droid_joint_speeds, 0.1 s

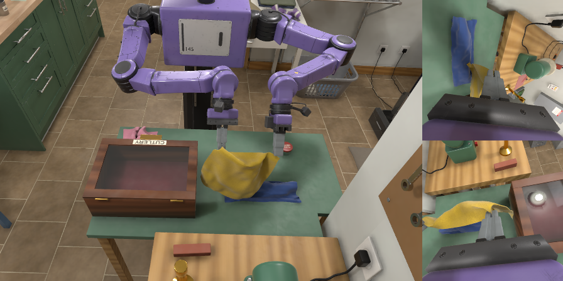R joints 76 8 103 91 -105 -112 -68, 570 66 220, 62 1 -78, 1 -100 0, 2. L joints 85 64 94 117 -102 -81 -8, 578 249 214, 62 0 -78, 78 1 62, 2. Torso joints 835. Base. Camera 1200 9 931, -68 2 -73, -1 100 4

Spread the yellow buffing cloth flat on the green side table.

[-0.17, 0.04, -0.10, 0.15, 0.13, -0.06, 0.19, 1.00, -0.13, 0.10, -0.11, 0.15, 0.01, 0.01, 0.07, 0.95, 0.001, 0.000, 0.000, 0.00]
